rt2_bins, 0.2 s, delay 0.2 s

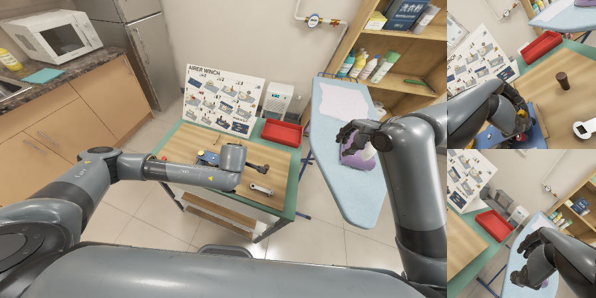R 460 -367 232, 0 1 -100, 99 -17 0, 38, tips 17 19 124, 26 74 125, 6 74 125, -13 40 67. L 463 -34 77, 0 1 -100, -99 16 0, 17, tips 16 -27 124, 24 -58 125, 6 -63 124, -14 -42 56. Camera 124 4 614, 61 5 -79, 8 -100 0

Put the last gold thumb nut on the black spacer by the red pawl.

0 128 128 128 128 128 128 153 128 128 128 128 128 128 128 128 128 128 128 128 126 129 127 129 129 46 251 128 129 128 128 128 128 128 127 129 128 128 128
